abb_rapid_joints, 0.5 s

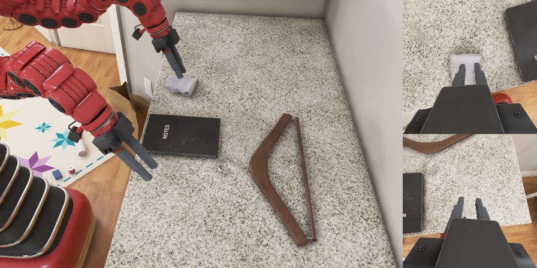R joints 28 10 -25 27 -39 -33 -26, 691 -300 126, 58 -10 -81, -17 -99 0, 24. L joints -17 13 19 22 34 -34 5, 705 141 74, 40 -7 -91, -17 -98 0, 19. Torso joints 780. Camera 840 -814 757, -5 71 -70, 100 8 1
T_ROB_R: MoveAbsJ [28.5,10.3,-24.9,26.6,-39.0,-33.0,-26.2], vmax, fine, tool0;
T_ROB_R: g_MoveTo 24.3;
T_ROB_L: MoveAbsJ [-16.6,12.8,18.6,22.2,34.2,-34.4,4.5], vmax, fine, tool0;
T_ROB_L: g_MoveTo 18.7;
Set_torso [780.0];

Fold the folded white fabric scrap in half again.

T_ROB_L: MoveAbsJ [-21.7,10.9,18.9,23.1,28.0,-34.6,12.1], vmax, fine, tool0;
